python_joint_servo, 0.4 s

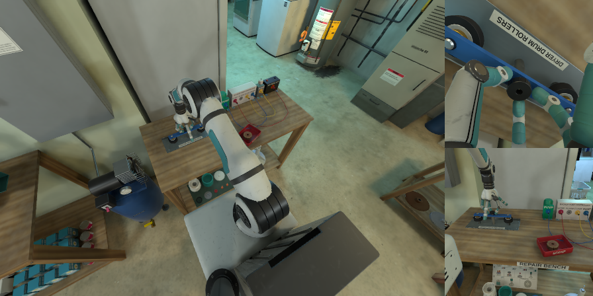R joints -3 62 68 0 51 -68, 726 34 933, 0 0 -100, 33 95 0, 37, tips 0 -27 147, 113 -37 129, 16 21 147, -16 21 146, -113 -36 129. Torso joints 812. Camera 6 154 1746, 49 -26 -83, -47 -88 0
arm.servo_j([-0.049, 1.074, 1.186, 0.003, 0.883, -1.190])
arm.gripper.move(0.037)
arm.move_thumb(0.000, -0.027, 0.147)
arm.move_index(0.113, -0.037, 0.129)
arm.move_middle(0.016, 0.021, 0.147)
arm.move_ring(-0.016, 0.021, 0.146)
arm.move_little(-0.113, -0.036, 0.129)
torso.move(0.812)

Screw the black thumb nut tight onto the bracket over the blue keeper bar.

arm.servo_j([-0.048, 1.071, 1.189, 0.006, 0.882, -2.054])
arm.move_index(0.113, -0.036, 0.129)
arm.move_middle(0.017, 0.022, 0.147)
arm.move_ring(-0.015, 0.022, 0.146)
arm.move_little(-0.113, -0.036, 0.130)
